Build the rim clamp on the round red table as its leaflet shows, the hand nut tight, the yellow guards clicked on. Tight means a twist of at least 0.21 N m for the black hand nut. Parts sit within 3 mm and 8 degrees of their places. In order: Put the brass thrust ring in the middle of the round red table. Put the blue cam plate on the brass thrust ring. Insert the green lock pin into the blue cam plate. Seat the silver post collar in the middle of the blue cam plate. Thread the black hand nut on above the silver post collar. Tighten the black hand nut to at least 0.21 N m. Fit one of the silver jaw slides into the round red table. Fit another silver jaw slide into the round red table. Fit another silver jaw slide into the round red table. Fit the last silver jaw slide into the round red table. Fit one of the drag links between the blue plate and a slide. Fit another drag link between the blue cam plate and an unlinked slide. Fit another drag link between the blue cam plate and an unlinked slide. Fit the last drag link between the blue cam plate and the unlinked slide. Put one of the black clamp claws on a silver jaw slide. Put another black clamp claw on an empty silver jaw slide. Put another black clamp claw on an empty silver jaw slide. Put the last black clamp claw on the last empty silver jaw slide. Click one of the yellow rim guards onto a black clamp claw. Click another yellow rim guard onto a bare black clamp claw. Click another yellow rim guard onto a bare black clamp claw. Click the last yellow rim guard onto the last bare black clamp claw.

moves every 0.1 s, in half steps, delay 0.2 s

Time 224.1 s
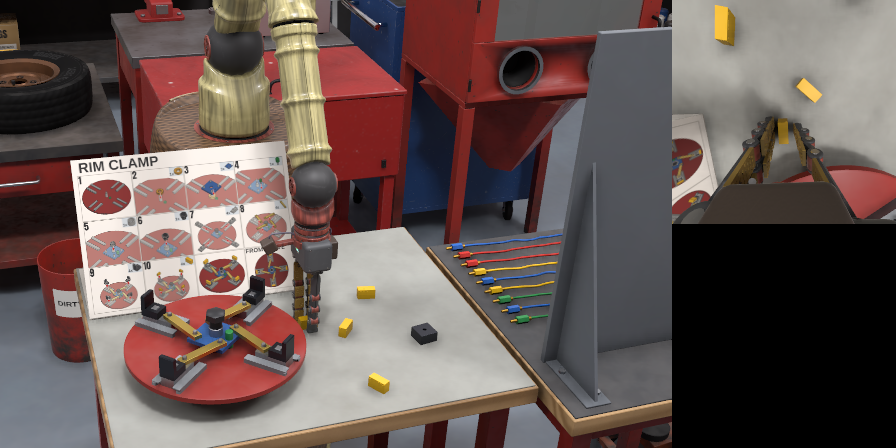C528 R499756634500600499534499406030e478600692

R498498501500500500500
hold
hold
hold
hold
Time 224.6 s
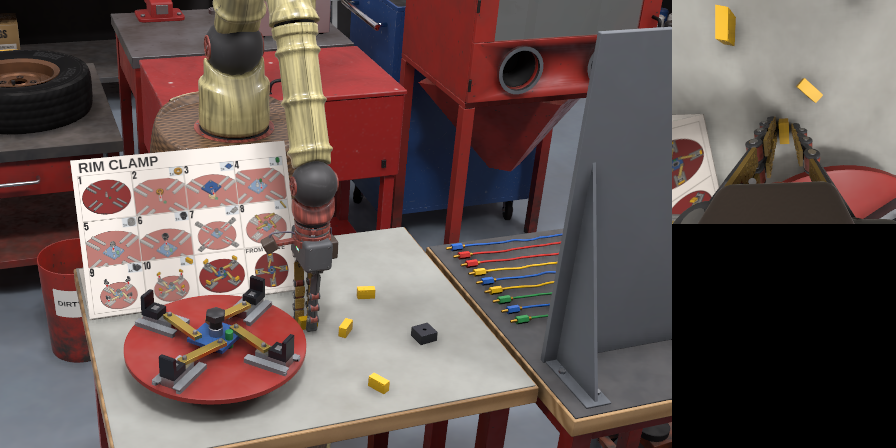C528 R499756635500600499534499406021e478600692

hold
hold
hold
R498472501500508500500
R496444501500520500500
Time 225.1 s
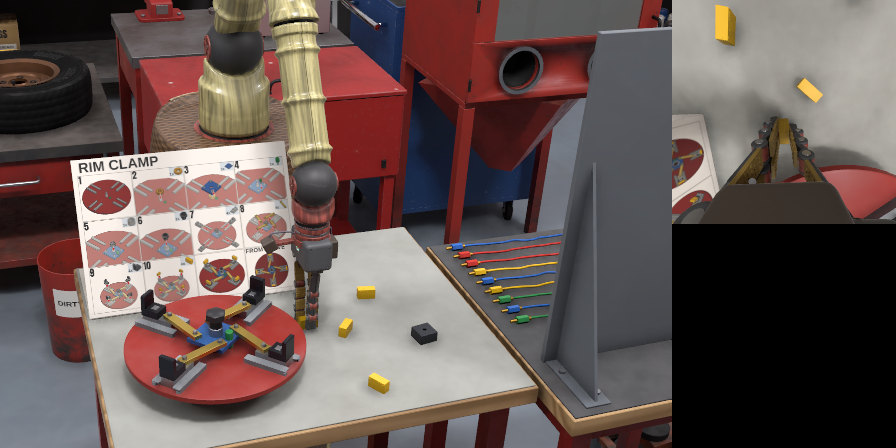C528 R499756635500600499534499406014e478600692

R484412498500536500500
R470392498502552499500
R447388492502564499500
R424400491502568499500
R415426487503560501500
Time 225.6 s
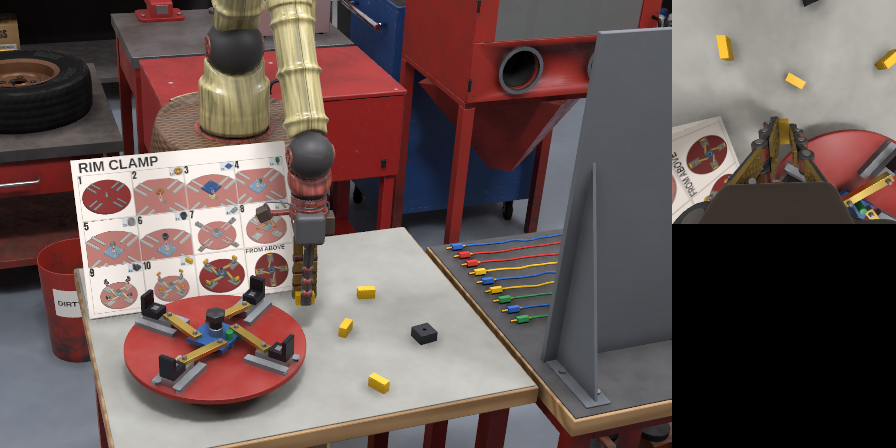C528 R496739634500600498509498400014e474589700

R417454488503548501500
R440490492501534502500
R466514496499522503500
R486516500499510503500
hold
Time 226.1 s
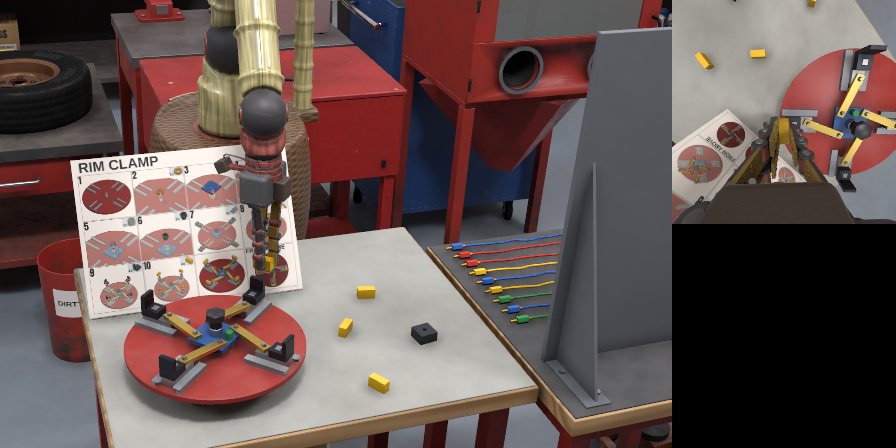C528 R476723632501600500460500408014e462581707

hold
hold
hold
hold
R501506502
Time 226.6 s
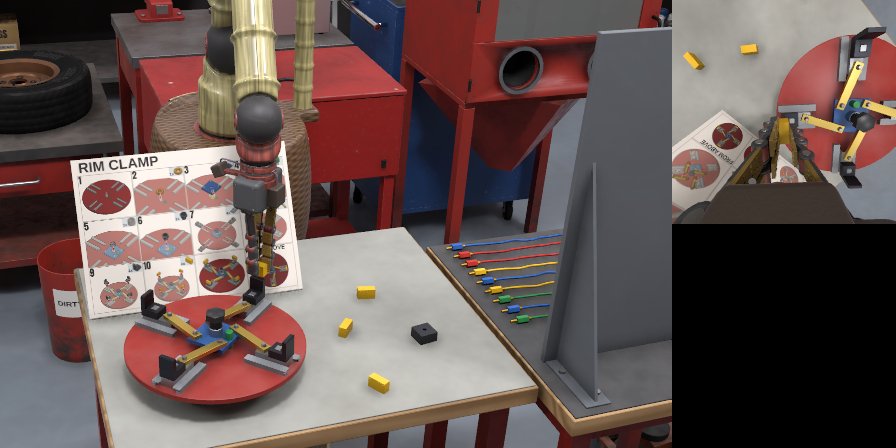C528 R474725631500600499456499410014e462582706

R502514503
R501518504499498498500
R499518503
R499518503500500500500
R498518501
